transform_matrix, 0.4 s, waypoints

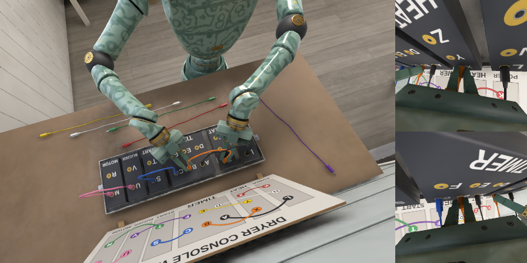R 655 -302 900, 71 39 -58, -49 87 0, 12. L 671 -166 898, 58 -42 -70, 58 81 0, 12. Base. Camera 790 -296 1534, -35 10 -93, 32 95 -2
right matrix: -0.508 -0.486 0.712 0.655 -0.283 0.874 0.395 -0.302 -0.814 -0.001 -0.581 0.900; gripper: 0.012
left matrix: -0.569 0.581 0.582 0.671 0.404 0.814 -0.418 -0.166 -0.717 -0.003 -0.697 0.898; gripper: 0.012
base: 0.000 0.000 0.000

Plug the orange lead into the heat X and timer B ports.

right matrix: -0.523 -0.487 0.700 0.656 -0.289 0.873 0.392 -0.302 -0.802 0.003 -0.597 0.886; gripper: 0.000
left matrix: -0.580 0.583 0.569 0.671 0.415 0.812 -0.410 -0.166 -0.701 -0.002 -0.713 0.895; gripper: 0.000
